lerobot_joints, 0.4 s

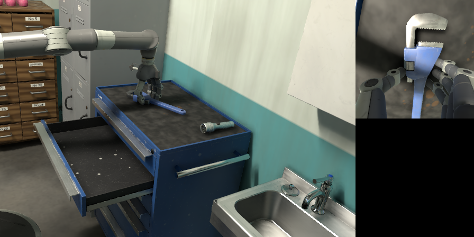R joints 73 78 66 37 -97 102 -51, 489 -643 985, 1 -4 -100, 94 -34 2, 68, tips 0 -35 175, 30 57 179, 0 56 179, -30 40 178. Torso joints 816. Camera -962 -1060 1603, 89 16 -42, 22 -97 11
{"j1.pos": 73.0, "j2.pos": 77.6, "j3.pos": 66.3, "j4.pos": 37.0, "j5.pos": -97.0, "j6.pos": 101.9, "j7.pos": -51.4, "grip.pos": 45, "thumb_x.pos": 0.0, "thumb_y.pos": -35.2, "thumb_z.pos": 174.6, "index_x.pos": 30.3, "index_y.pos": 57.0, "index_z.pos": 179.5, "middle_x.pos": 0.0, "middle_y.pos": 56.5, "middle_z.pos": 179.2, "ring_x.pos": -30.3, "ring_y.pos": 39.9, "ring_z.pos": 177.7, "t1.pos": 816.3}

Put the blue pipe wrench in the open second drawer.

{"j1.pos": 73.3, "j2.pos": 77.5, "j3.pos": 66.3, "j4.pos": 37.4, "j5.pos": -97.0, "j6.pos": 101.9, "j7.pos": -51.2, "grip.pos": 60, "thumb_x.pos": 0.0, "thumb_y.pos": -60.3, "thumb_z.pos": 175.8, "index_x.pos": 30.3, "index_y.pos": 52.3, "index_z.pos": 177.1, "middle_x.pos": 0.0, "middle_y.pos": 53.7, "middle_z.pos": 177.3, "ring_x.pos": -30.3, "ring_y.pos": 56.8, "ring_z.pos": 177.7, "t1.pos": 816.3}
